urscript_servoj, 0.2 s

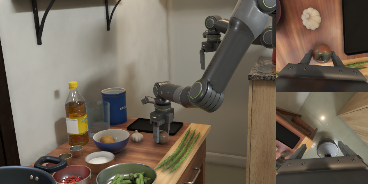R joints 58 -23 51 -7 -106 29, 594 80 1021, 0 0 -100, 0 -100 0, 110. L joints 0 31 84 29 -81 28, 405 455 788, 7 5 -100, 51 -86 0, 63. Torso joints 839. Camera -825 984 1351, 91 -32 -26, -35 -94 -5
servoj([1.0151, -0.3931, 0.8852, -0.1136, -1.8578, 0.5059]) # right
rq_move(0) # right
servoj([-0.0008, 0.5498, 1.4700, 0.5077, -1.4074, 0.4836]) # left
rq_move(109) # left
set_torso([0.839])

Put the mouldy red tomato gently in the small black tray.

servoj([1.0141, -0.3933, 0.8870, -0.1142, -1.8586, 0.5055]) # right
servoj([-0.0029, 0.5593, 1.5008, 0.5146, -1.4334, 0.4976]) # left
rq_move(113) # left
